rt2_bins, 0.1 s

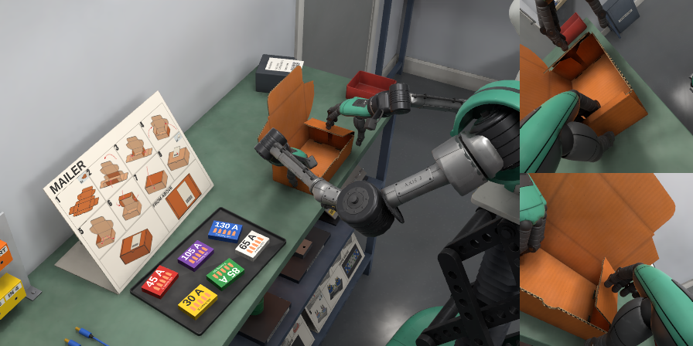R 484 -1 976, 22 -7 -97, 97 8 21, 79, tips 15 0 125, 21 94 126, 4 94 126, -12 94 122, -28 95 107. L 508 189 905, 0 0 -100, -16 99 0, 3, tips 16 -47 121, 21 -66 124, 4 -66 124, -12 -66 121, -28 -66 109. Base. Camera -252 1230 2043, 49 -58 -65, -77 -64 -1

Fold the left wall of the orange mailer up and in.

0 123 144 130 131 122 131 97 128 130 128 128 126 128 128 126 128 128 126 128 128 126 128 128 128 128 128 128 128 255 128 128 128 128 128 128 128 128 128 128 129 128 128 128 128 128 128 128
